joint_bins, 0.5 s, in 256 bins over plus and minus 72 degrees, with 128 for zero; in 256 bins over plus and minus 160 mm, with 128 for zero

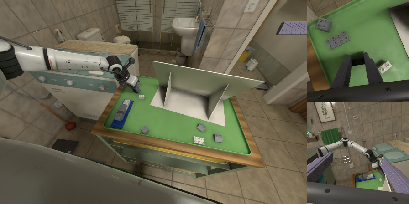R joints 56 51 -11 88 -40 88 -24, 436 -206 448, -3 100 -7, 94 1 -34, 128. L joints 97 47 -118 91 -100 45 35, 599 261 26, 41 -11 -91, -26 -97 0, 31. Torso joints 392. Base. Head 15 50. Camera 144 20 497, 62 17 -77, 26 -97 0

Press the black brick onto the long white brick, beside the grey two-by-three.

128 128 128 128 128 128 128 255 144 146 124 167 111 148 171 0 128 128 128 128 128 128
